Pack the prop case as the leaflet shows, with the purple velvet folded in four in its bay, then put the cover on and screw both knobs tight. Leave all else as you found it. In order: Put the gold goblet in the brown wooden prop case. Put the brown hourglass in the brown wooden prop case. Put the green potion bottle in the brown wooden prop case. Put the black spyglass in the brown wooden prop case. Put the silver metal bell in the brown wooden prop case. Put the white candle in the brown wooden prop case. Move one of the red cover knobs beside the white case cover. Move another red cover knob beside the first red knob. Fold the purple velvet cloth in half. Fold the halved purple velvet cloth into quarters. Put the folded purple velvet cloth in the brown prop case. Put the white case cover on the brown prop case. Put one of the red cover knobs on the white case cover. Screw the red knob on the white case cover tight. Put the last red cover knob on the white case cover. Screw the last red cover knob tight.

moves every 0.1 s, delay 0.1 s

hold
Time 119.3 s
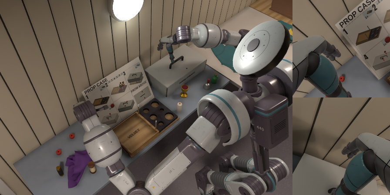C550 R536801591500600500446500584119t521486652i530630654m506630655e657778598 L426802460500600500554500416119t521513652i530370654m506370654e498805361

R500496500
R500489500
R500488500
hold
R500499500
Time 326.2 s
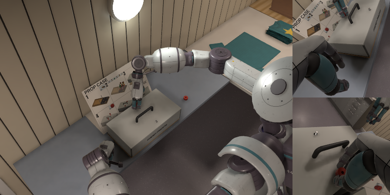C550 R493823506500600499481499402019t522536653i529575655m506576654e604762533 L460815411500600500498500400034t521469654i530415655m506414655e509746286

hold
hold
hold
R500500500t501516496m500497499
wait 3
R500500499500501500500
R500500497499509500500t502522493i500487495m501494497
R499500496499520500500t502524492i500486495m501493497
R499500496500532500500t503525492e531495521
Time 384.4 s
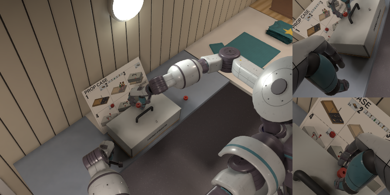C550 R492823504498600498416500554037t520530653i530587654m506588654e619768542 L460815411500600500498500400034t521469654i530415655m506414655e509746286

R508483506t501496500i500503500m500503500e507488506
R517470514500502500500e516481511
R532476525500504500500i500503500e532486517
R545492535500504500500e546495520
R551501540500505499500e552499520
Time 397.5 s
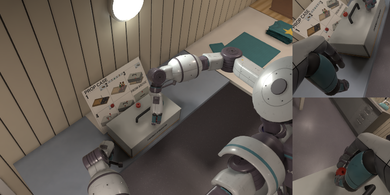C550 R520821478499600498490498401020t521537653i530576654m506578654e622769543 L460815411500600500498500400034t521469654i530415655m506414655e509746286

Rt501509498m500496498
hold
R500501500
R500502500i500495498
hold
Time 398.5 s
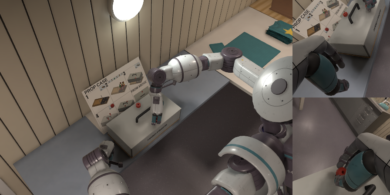C550 R520821478499600498490498401019t522537653i530576654m505578654e622769543 L460815411500600500498500400034t521469654i530415655m506414655e509746286

R501499499t500509498i500495498m501496498
hold
hold
R500501500i499495499
R500502500
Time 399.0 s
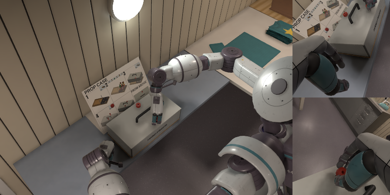C550 R520820477499600498490498401020t521536653i530576654m506578654e623769543 L460815411500600500498500400034t521469654i530415655m506414655e509746286

R500502500
R500502500
Rm500496499
R499501500t501510497i500494498
R498500500t501512497i500493498
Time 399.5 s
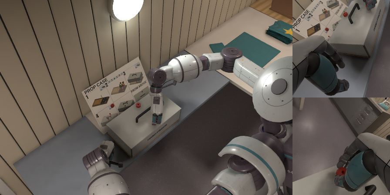C550 R520821477499600498490498401020t521536653i530576654m506578654e623769543 L460815411500600500498500400034t521469654i530415655m506414655e509746286

Rt501513496i500492497m500495498
R499500500t501511497i500493498
R499498501t501508498i500495498m500496498
R499499501
hold
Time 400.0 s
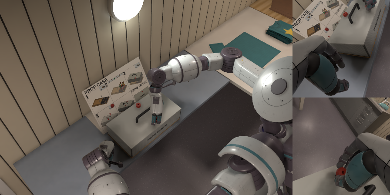C550 R519820478499600498490498401019t521537653i530575654m506578654e622769543 L460815411500600500498500400034t521469654i530415655m506414655e509746286

R500502500t500509498
R500502500
R500502500
R500502500t500510498
Rt501511498i499494499
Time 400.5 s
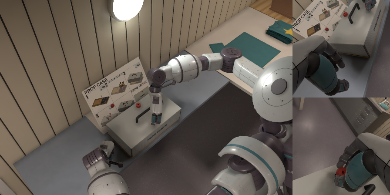C550 R519821478499600498490498401020t521536653i530575654m506578654e622769543 L460815411500600500498500400034t521469654i530415655m506414655e509746286

R501501500t501513497i499493498m500495499
R501500501
R500501501
Rt501511497i500494498m501496498
Rt501509498
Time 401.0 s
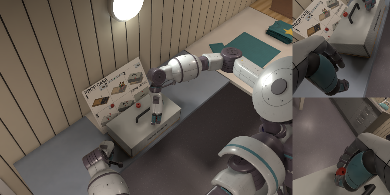C550 R519821478499600498490498401019t521537653i529575654m505577654e622769543 L460815411500600500498500400034t521469654i530415655m506414655e509746286

R500502501t501511497
Rt500509498i500495499
R501501500t500511497i500494498
R502501501t501512497i500493498m500495498
Rt501513497i500492498
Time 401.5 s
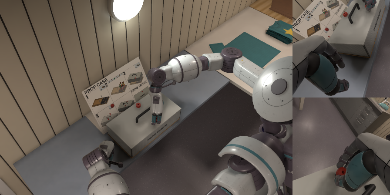C550 R520821478499600498490498401019t521537653i530576654m506578654e622769543 L460815411500600500498500400034t521469654i530415655m506414655e509746286

R501499500t501511497i499494498
Rt501508498i499495499m500496499
hold
R500501500
R500502500
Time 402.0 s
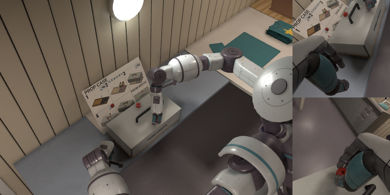C550 R520820478499600498490498401020t522537653i529576655m506578654e623769543 L460815411500600500498500400034t521469654i530415655m506414655e509746286

R500502500
R500502500
hold
R500502500
hold
